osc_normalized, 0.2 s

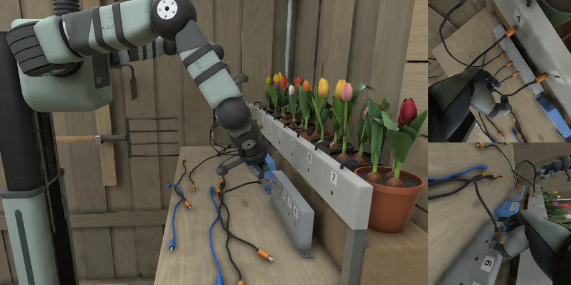R 576 -186 894, 47 0 -88, 1 100 0, 2, tips 15 29 90, 15 48 92, 5 38 52, -9 37 46. L 554 221 983, 30 -70 -65, 9 -66 75, 12, tips 14 -22 90, 14 -57 91, 6 -37 63, -8 -34 55. Base. Camera 405 -891 1198, 5 96 -26, 100 -6 -1

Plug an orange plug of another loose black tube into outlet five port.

[0.000, 0.000, 0.000, 0.005, 0.001, 0.005, 1.00, 0.000, 0.000, 0.000, 0.000, 0.000, 0.000, 0.000, 0.000, 0.000, 0.000, 0.000, 0.000, 0.000, 0.000, 0.000, 0.000, 0.000, 0.000, 0.70, 0.000, 0.000, 0.000, 0.000, 0.000, 0.000, 0.000, 0.000, 0.000, 0.000, 0.000, 0.000, 0.000, 0.000, 0.000]
